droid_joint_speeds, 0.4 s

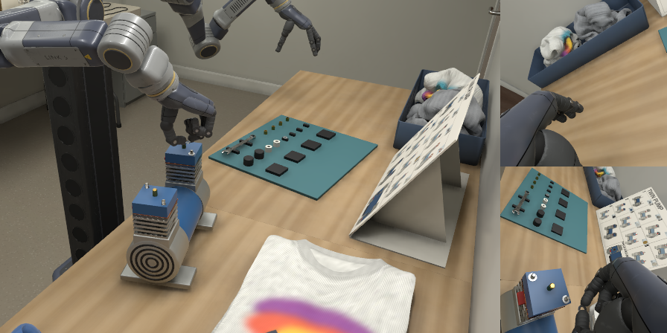R joints 82 90 -82 89 120 -76 -55, 439 -350 1005, 0 0 -100, 50 87 0, 0, tips 17 35 106, 19 56 108, 7 43 69, -10 41 61, -21 40 55. L joints 93 47 -51 116 50 -98 5, 374 447 975, 0 0 -100, -97 -26 0, 96, tips 15 12 123, 21 -106 124, 4 -106 125, -13 -107 122, -28 -104 102. Torso joints 555. Base. Camera 857 -1070 1425, -33 81 -49, 91 40 5

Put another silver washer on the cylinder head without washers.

[0.06, -0.02, 0.01, -0.68, 0.09, -0.39, -0.65, 0.99, 0.000, 0.000, 0.000, 0.000, 0.000, 0.000, 0.000, 0.000, 0.000, 0.000, 0.000, 0.000, 0.000, 0.000, 0.000, -0.02, 0.05, 0.03, 0.00, 0.04, -0.03, 0.03, 0.00, 0.000, 0.000, 0.000, 0.000, 0.000, 0.000, 0.000, 0.000, 0.000, 0.000, 0.000, 0.000, 0.000, 0.000, 0.000, -0.015, 0.000, 0.000, 0.000]
